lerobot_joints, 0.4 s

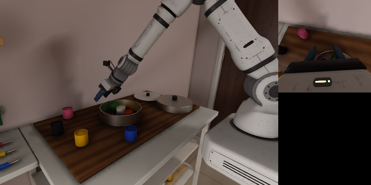R joints -31 34 110 -122 8 -50, 630 314 101, 62 24 -75, 36 -93 0, 58. Torso joints 463. Camera -18 667 357, 70 -65 -30, -67 -74 4
{"j1.pos": -31.2, "j2.pos": 33.9, "j3.pos": 109.5, "j4.pos": -121.8, "j5.pos": 8.0, "j6.pos": -50.1, "grip.pos": 53, "t1.pos": 463.2}

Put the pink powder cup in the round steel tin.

{"j1.pos": -31.0, "j2.pos": 39.4, "j3.pos": 97.8, "j4.pos": -112.8, "j5.pos": -4.6, "j6.pos": -70.9, "grip.pos": 54, "t1.pos": 463.3}
